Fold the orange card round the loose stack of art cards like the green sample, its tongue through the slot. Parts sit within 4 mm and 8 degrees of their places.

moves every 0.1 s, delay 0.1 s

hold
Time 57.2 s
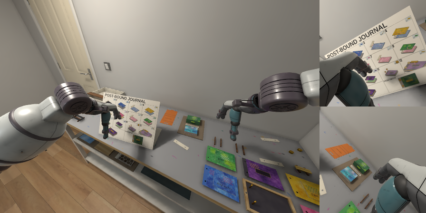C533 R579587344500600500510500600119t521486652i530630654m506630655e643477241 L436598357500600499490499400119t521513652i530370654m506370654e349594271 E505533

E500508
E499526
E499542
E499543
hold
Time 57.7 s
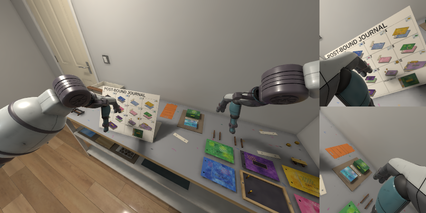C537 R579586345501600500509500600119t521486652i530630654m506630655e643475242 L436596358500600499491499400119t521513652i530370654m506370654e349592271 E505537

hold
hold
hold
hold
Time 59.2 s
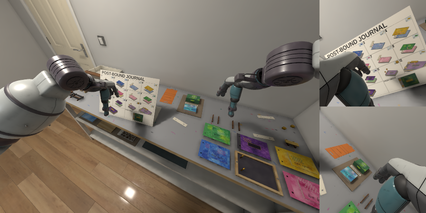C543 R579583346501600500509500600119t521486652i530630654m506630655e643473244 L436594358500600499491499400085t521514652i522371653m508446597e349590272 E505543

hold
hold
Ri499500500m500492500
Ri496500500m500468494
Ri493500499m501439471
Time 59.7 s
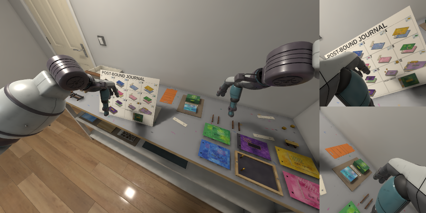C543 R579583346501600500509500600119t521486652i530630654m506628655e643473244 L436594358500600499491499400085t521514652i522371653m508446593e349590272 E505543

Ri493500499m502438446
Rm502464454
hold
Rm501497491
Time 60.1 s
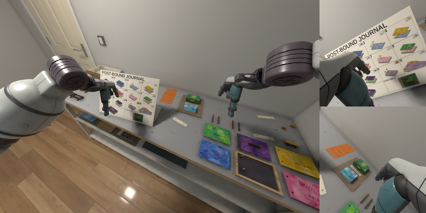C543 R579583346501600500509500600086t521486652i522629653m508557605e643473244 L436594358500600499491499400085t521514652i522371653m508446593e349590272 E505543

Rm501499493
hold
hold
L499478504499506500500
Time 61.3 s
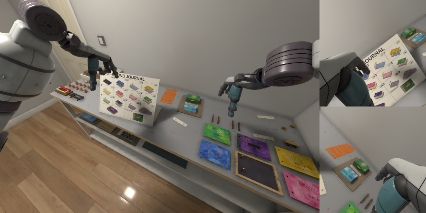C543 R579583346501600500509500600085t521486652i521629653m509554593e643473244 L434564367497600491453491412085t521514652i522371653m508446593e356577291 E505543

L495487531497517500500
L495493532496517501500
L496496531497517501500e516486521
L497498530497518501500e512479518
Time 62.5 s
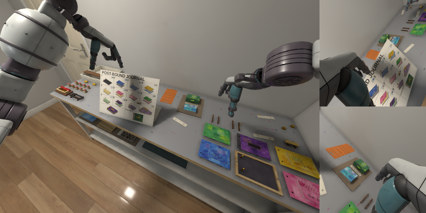C543 R579583346501600500509500600085t521486652i521629653m509554593e643473244 L431557390490598485418483445085t521514652i522371653m508446593e368564309 E505543

hold
B501502497
B502507493
B504512487
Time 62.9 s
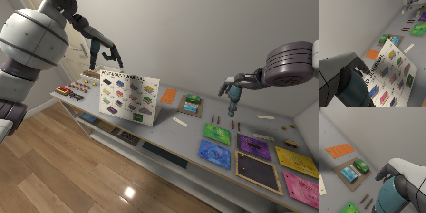C543 R579583346500600500509500600085t521486652i521629653m509554593e643473244 L431557390490598485419483445085t521514652i522371653m508446593e368564309 E505543

B507517482
B509521477
B510525473
B511528469
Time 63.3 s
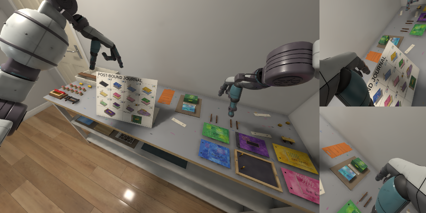C543 R579583346500600500509500600085t521486652i521629653m509554593e643473244 L431557390490598485419483445085t521514652i522371653m508446593e368564309 E505543

B513532465
B514534462
B515536460
B516537459
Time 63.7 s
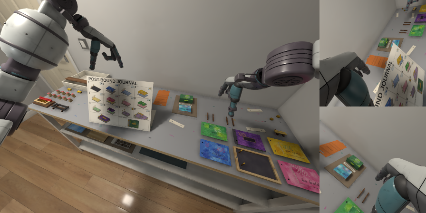C543 R579583346500600500509500600085t521486652i521629653m509554593e643473244 L431557390490598485419483445085t521514652i522371653m508446593e368564309 E505543

B516539458
B516539457
B516538458
B515536459
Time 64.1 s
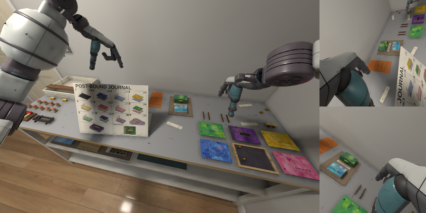C543 R579584346500600500509500600085t521486652i521629653m509554593e643473243 L431557390490598484419483445085t521514652i522371653m508446593e368564308 E505543

B514534461
B513532464
B512530467
B511527471
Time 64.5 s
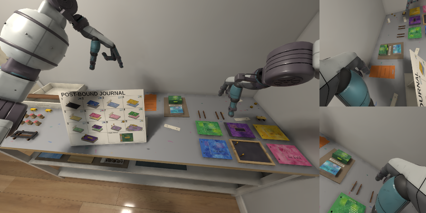C543 R579583346500600500509500600085t521486652i521629653m509554593e643473243 L431557390490598484419483445085t521514652i522371653m508446593e368564308 E505543

B509523475
B507518481
B505513485
B504508490
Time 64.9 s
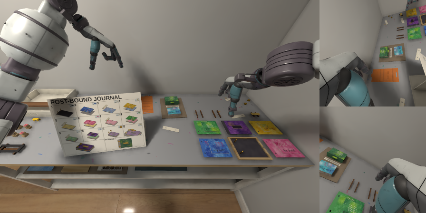C543 R579583346501600500509500600085t521486652i521629653m509554593e643473243 L431557390490598484419483445085t521514652i522371653m508446593e369563309 E505543

hold
hold
hold
hold
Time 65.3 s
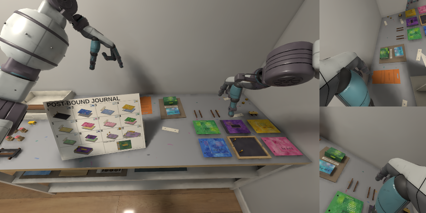C543 R579584346500600500509500600085t521486652i521629653m509554593e643473243 L431557390490598484419483445085t521514652i522371653m508446593e368564308 E505543

hold
hold
hold
hold
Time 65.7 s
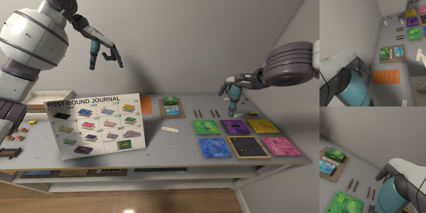C543 R579583346501600500509500600085t521486652i521629653m509554593e643473244 L431557390490598485419483445085t521514652i522371653m508446593e368564308 E505543

hold
hold
hold
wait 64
Le494492497
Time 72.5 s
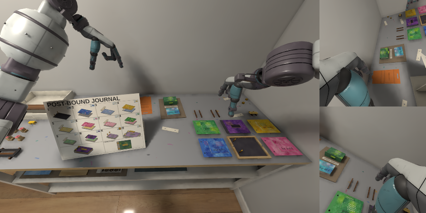C543 R579583346500600500509500600085t521486652i521629653m509554593e643473244 L431557390490598484419483445085t521514652i522371653m508446593e368564308 E505543

Le487481493
L500499500e483475490
Le484474490
Le485474490
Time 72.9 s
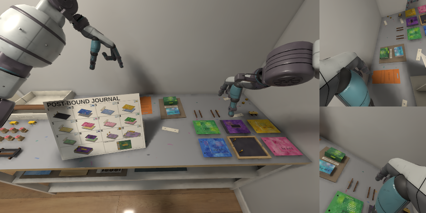C543 R579583346500600500509500600085t521486652i521629653m509554593e643473244 L431557390489598484419482445085t521514652i522371653m508446593e364557306 E505543

Le486475489
Le489476491
Le489476490
Le491475492
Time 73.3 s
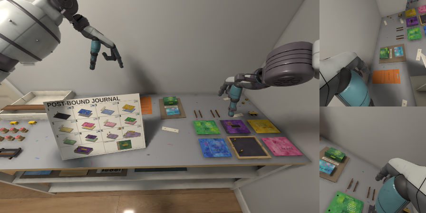C543 R579584346500600500509500600085t521486652i521629653m509554593e643473244 L431557390489598484419482445085t521514652i522371653m508446593e359547303 E505543

Le493477493
Le494477493
Le494477492
Le495478493
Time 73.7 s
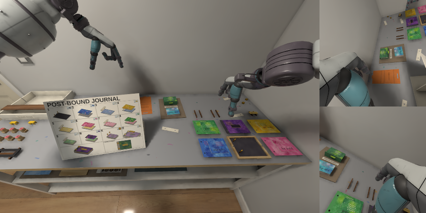C543 R579583346500600500509500600085t521486652i521629653m509554593e643473243 L431557390490598484419483444085t521514652i522371653m508446593e356536299 E505543

Le496477493
L500501499e497478494
Le498475494
Re500500500 L500501500500500500500e499477494
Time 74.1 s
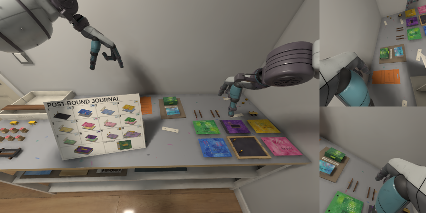C543 R579584346501600500509500600085t521486652i521629653m509554593e643474244 L431557390490598485419483444085t521514652i522371653m508446593e354527296 E505543

Le499472492
L500498500e500471492
L500500499e501477494
Le502478495
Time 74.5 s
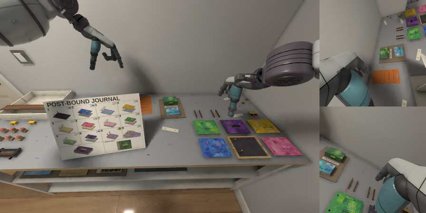C543 R579583346500600500509500600085t521486652i521629653m509554593e643473244 L431557390490598484419483444085t521514652i522371653m508446593e354517294 E505543

Le502478494
Le504476495
Le505475495
Le506476496
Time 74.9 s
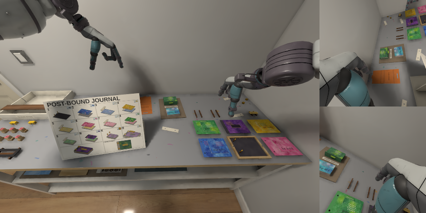C543 R579583346500600500509500600085t521486652i521629653m509554593e643473243 L431557390490598484419483444085t521514652i522371653m508446593e355508291 E505543

Le506476495
Le508476496
Le509475496
L499500500e508478496
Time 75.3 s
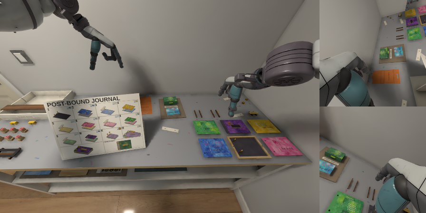C543 R579583346500600500509500600085t521486652i521629653m509554593e643473244 L431557390490598485419483444085t521514652i522371653m508446593e357497290 E505543

hold
hold
hold
hold
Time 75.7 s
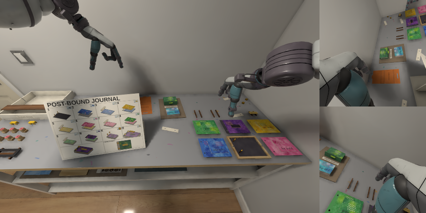C543 R579584346500600500509500600085t521486652i521629653m509554593e643473244 L431557390490598485419483444085t521514652i522371653m508446593e359492289 E505543

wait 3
R501500500
R503499500
R506497500500501500500
R510496499501501499500
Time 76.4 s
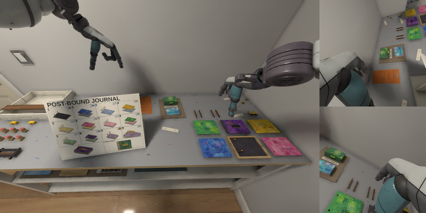C543 R579583346501600500509500600085t521486652i521629653m509554593e643473243 L431557390490598485419483444085t521514652i522371653m508446593e359492288 E505543

R514495498501502499500
R517494498501502499500
R519492498501502499500
R521492497501502498500e510507482
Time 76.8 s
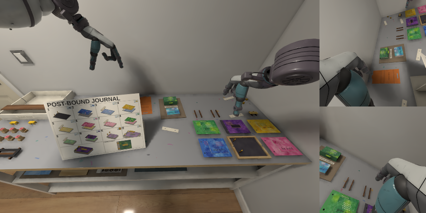C543 R585581345501600501512499599085t521486652i521629653m509554593e645474239 L431557390490598485419483444085t521514652i522371653m508446593e359492288 E505543

R523492496501503498500
R525492495501503498500
R526491495501503499500
R527491493501503499500e513513475
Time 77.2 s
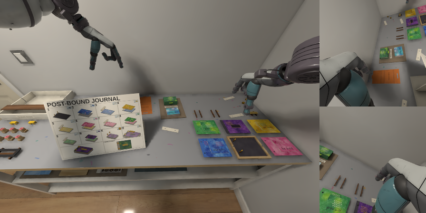C543 R594578344504600503515497599085t521486652i521629653m509554593e650477230 L431557390490598485419483444085t521514652i522371653m508446593e359492288 E505543

R528492492501503499500e514517474
R528494492501503499500e513518474
R527496491501503499500e512519475
R525496490e512521476
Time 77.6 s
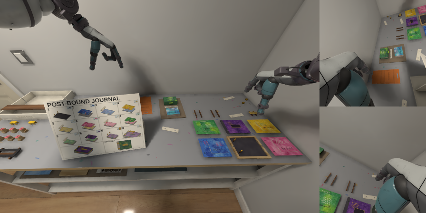C543 R605575340504600504519495598085t521486652i521629653m509554593e655484219 L431557390490598485419483444085t521514652i522371653m508446593e359492288 E505543

R523497490500501500500e512523477
R522500490e512526479
R519502491499501500500e512528481
R516503491499500501500e511530483
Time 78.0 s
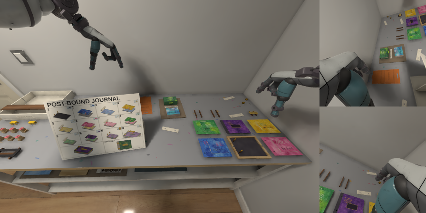C543 R615574336504600505521495598085t521486652i521629653m509554593e661494209 L431557390490598485419483444085t521514652i522371653m508446593e359492289 E505543

R513505492e511533485
R510505493499499501500e510533488
R506507494499498501500e509534491
R503508496499496502500e508535493
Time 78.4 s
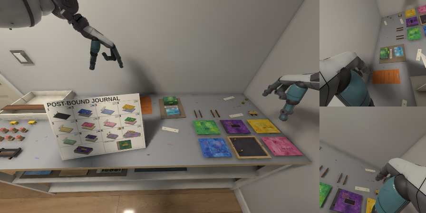C543 R620576333502600504520496598085t521486652i521629653m509554593e665508202 L431557390490598485419483444085t521514652i522371653m508446593e359492288 E505543

R499509498499495502500e507536498
R496509499498495502500e506536503
R493508501498495501500e506535505
R491508502499494501500e504533507
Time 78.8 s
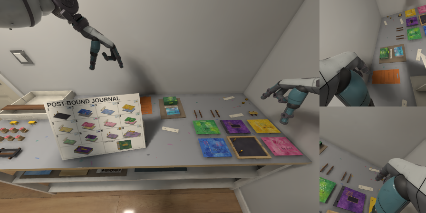C543 R620579332499600502514498599085t521486652i521629653m509554593e668523201 L431557390490598485419483444085t521514652i522371653m508446593e359492289 E505543

R488507504499493501500e504533508 L500500500
R486506504499492501500e502532513
R484505505499492501500e502532514
R482504506500492501500e501527515
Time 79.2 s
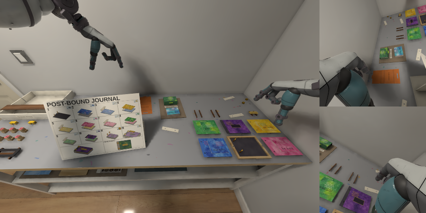C543 R615582333498600501504499600085t521486652i521629653m509554593e670536204 L431556390490598485419483444085t521514652i522371653m508446593e359492288 E505543

R481503507500491501500e499524518
R481502507499491500500e499521520
R481501507499491500500
R481501507500492500500
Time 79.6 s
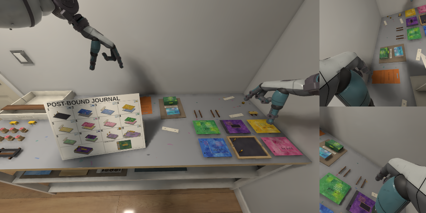C543 R607583336497600500491500600085t521486652i521629653m509554593e669546212 L431557390490598485419483444085t521514652i522371653m508446593e359492288 E505543

R482500506500492500500e497514518
R483499506500493499500e497510518
R484498506501493499500e497509516
R485500505500494499500e497509516
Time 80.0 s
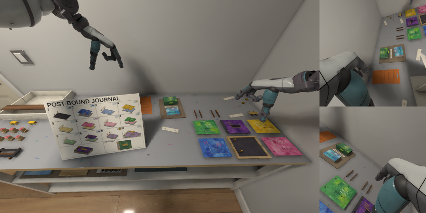C543 R599583339498600499479500598085t521486652i521629653m509554593e668553220 L431557390490598485419483444085t521514652i522371653m508446593e359492288 E505543

R487499504500494499500e498507513
R489498504500495499500e498505512
R491498503500496500500
R493498502500497500500
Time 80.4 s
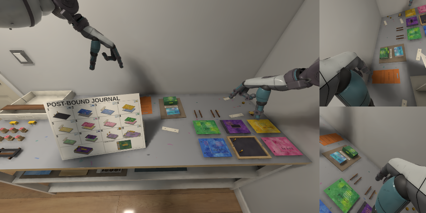C543 R594583341500600500471500596085t521486652i521629653m509554593e667556225 L431557390490598485419483444085t521514652i522371653m508446593e359492288 E505543

R495500501
R497500501500499500500
hold
hold
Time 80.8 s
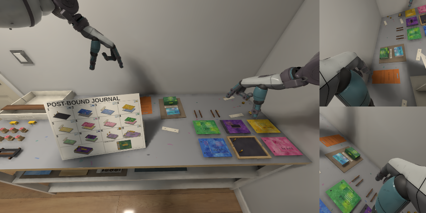C543 R591582341500600500468500595085t521486652i521629653m509554593e667557228 L431557390490598485419483444085t521514652i522371653m508446593e359492288 E505543

hold
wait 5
R482505510500499500500
R464510521500497500500
R454513528500496500500e479531554
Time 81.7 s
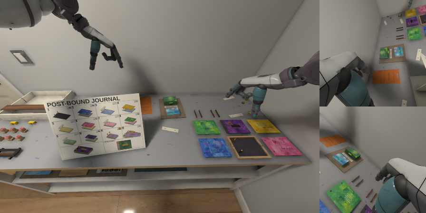C543 R589583343500600500467500595085t521486652i521629653m509554593e666560231 L431557390490598485419483444085t521514652i522371653m508446593e359492289 E505543

R454513529500497500500e477526552
R454512528501497500500
R455512526501496500500
R455511525501496500500
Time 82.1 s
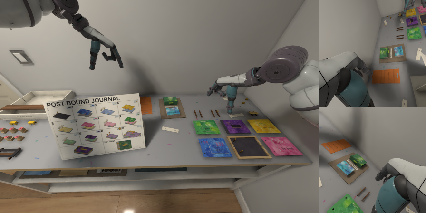C543 R570588354500600499463500593085t521486652i521629653m509554593e657572252 L431557390490598485419483444085t521514652i522371653m508446593e359492288 E505543

R455512526500497500500
R455512527500497500500
R455512528501496500500
R455512527501496500500e467510536
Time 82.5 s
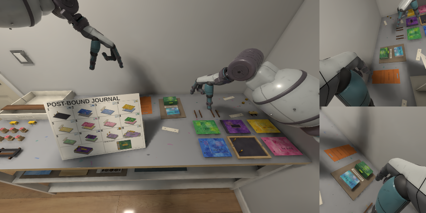C543 R551593365500600499458501591085t521486652i521629653m509554593e644580272 L431557390490598485419483444085t521514652i522371653m508446593e359492288 E505543

R455512526501497500500e467508534
R456511526501497500500
R455513526501496500500
R455512527501496500500
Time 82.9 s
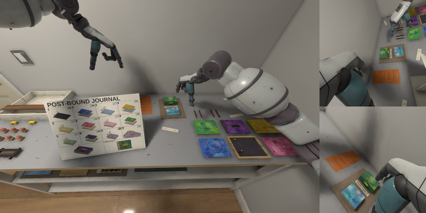C543 R532597377500600499453501588085t521486652i521629653m509554593e629584287 L431557390490598485419483444085t521514652i522371653m508446593e359492289 E505543

R455512527501497500500
R455512527501497500500
R455512526501497501500
R456512526501497501500e462500523
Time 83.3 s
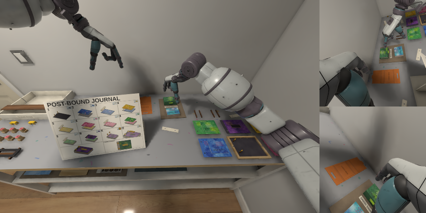C543 R513602388501600499449501586085t521486652i521629653m509554593e613587299 L431557390490598485419483444085t521514652i522371653m508446593e359492288 E505543

R456512527501497500500
R456511527501496500500
R456512527501496501500
R456512527501497501500
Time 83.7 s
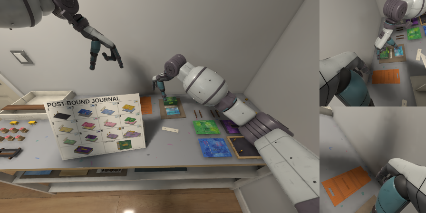C543 R495607399501600499444501583085t521486652i521629653m509554593e595587309 L431557390490598485419483444085t521514652i522371653m508446593e359492289 E505543

R456513526501497501500
R459515524
R466519522501498500500e465498509
R477525515e477502504
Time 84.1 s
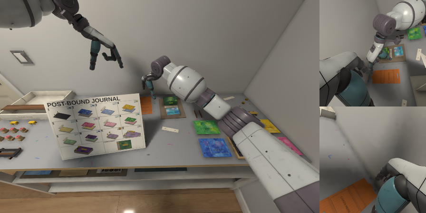C543 R476613410500600499441501580085t521486652i521629653m509554593e576586316 L431557390490598485419483444085t521514652i522371653m508446593e359492288 E505543

R488530509502499500500
R497533503
R501530501
R501519500500500501500
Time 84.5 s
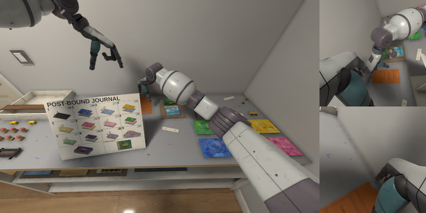C543 R469624414501600500439500579085t521486652i521629653m509554593e569588317 L431557390490598485419483444085t521514652i522371653m508446593e359492288 E505543

hold
hold
hold
hold
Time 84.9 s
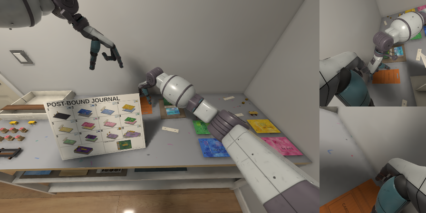C543 R469629414500600500439500579085t521486652i521629653m509554593e569591316 L431557390490598485419483444085t521514652i522371653m508446593e359492288 E505543

hold
hold
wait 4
R499514498500499500500
R499526496500498500500
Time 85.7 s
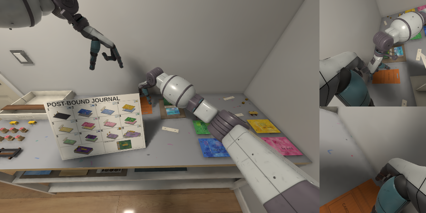C543 R469629414500600500439500579085t521486652i521629653m509554593e569591316 L431557390490598485419483444085t521514652i522371653m508446593e359492288 E505543

R499526496
R500513499
R500508500
R500508500
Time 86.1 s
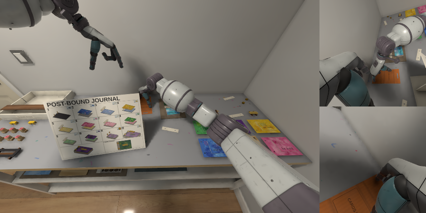C543 R469637413500600500438500578085t521486652i521629653m509554593e568595314 L431557390490598485419483444085t521514652i522371653m508446593e359492288 E505543

hold
R500504500
hold
Ri501500500
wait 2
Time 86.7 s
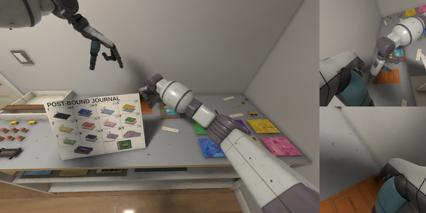C543 R469638413500600500438500578086t521486652i521629652m509554593e568595314 L431557390490598485419483444085t521514652i522371653m508446593e359492289 E505543

hold
R507504494500501500500t501501500
R513503489500502500500e519505494
R517503487500502500500i501498500e523506492
R518503487500502500500i500496501e522506491
